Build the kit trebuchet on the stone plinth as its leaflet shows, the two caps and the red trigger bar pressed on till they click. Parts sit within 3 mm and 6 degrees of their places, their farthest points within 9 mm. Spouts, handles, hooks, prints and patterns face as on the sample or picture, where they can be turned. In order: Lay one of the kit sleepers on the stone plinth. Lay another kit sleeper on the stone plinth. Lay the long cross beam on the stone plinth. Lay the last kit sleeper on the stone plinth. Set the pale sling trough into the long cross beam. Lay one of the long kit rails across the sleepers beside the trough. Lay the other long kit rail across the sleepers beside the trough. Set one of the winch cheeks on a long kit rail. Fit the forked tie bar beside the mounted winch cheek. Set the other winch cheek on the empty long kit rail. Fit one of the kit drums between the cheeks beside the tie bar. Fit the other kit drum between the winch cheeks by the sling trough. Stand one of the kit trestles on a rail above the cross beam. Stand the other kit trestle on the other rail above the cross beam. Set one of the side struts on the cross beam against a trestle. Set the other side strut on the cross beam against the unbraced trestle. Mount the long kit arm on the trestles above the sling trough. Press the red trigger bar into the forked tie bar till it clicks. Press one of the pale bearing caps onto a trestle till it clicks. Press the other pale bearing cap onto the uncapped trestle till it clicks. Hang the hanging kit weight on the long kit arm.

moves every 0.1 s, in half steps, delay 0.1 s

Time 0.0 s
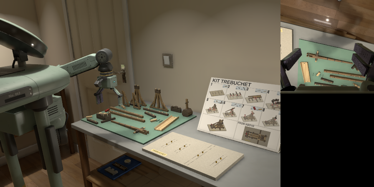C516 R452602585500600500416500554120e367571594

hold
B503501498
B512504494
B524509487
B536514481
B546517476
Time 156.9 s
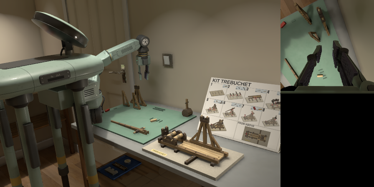C516 R493597709493599515590500543028e426564652

R447516592502448501500
R457528570502460501500
R472540546502474501500
R491534522503488499500
R498518508
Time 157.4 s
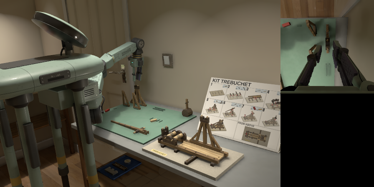C516 R483603725488599512572501569028e431568654

hold
hold
hold
hold
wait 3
R501510498499500502500
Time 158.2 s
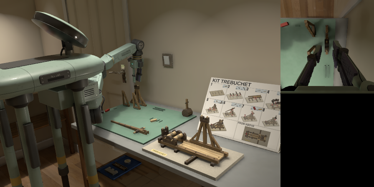C516 R483605725488599513572500570028e430569655

R501524498
R501540498
R500546500
R500544500
R500536500
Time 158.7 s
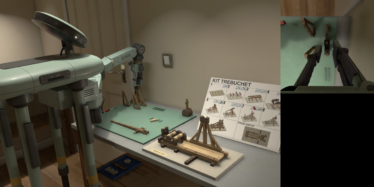C516 R483614725487598512572501570028e427573656

R500528500
R500522500
R500512500
R500504500
hold
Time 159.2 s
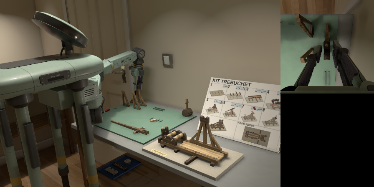C516 R483619725488598512572500570028e426575657

R500500500500498500472
hold
R500500500500500500500
hold
hold
hold
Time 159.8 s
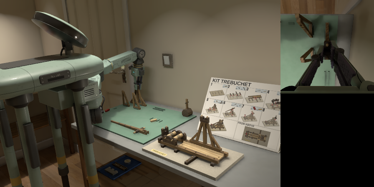C516 R483619725487598512571500570014e426575657

hold
hold
R500496500
R500490500
R500478500
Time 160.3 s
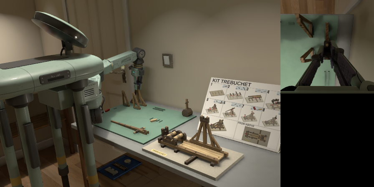C516 R483618725487598512571500570013e426575657

R500464500
R500454500
R500454500
R501466498
R501484498
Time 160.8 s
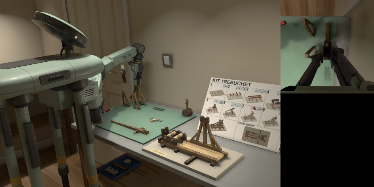C516 R483608725488598512571500570013e430571655

hold
hold
R509494473500512500500
R518486442500526500500e458490494
R527478413500540500500
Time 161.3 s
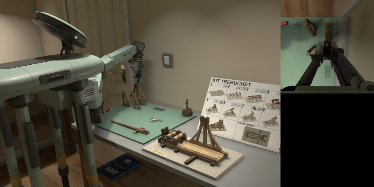C516 R485607721488598513575500566013e425569654

R532478393500548500500
R537480384498552499500
R538482382497552501500
R536486381497554501500
R536488381497554501500
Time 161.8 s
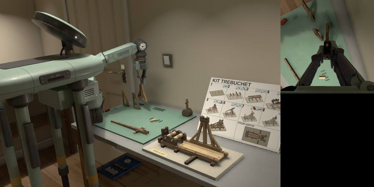C516 R493602696494598518595500531013e416565651

R537490380497554501500
R538490380497552501500
R538490380498554499500e509504505
R538488378498556499500
R537490380498554499500
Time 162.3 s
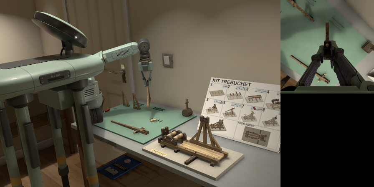C516 R503599665502598518599501483013e414563650

R538490380497554501500
R538490380497554501500
R537488380498554499500
R537488380498554499500
R537488380497554501500
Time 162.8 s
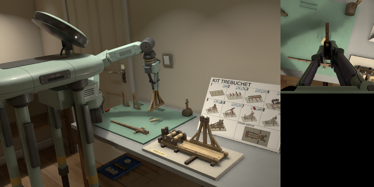C516 R512596633511598515579501439013e423562651

R536490377497554501500e574496495
R533490378498552499500e579498491
R530490379498552499500e596514493
R528488379498552499500e603518487
R524490378500550500500e598506476
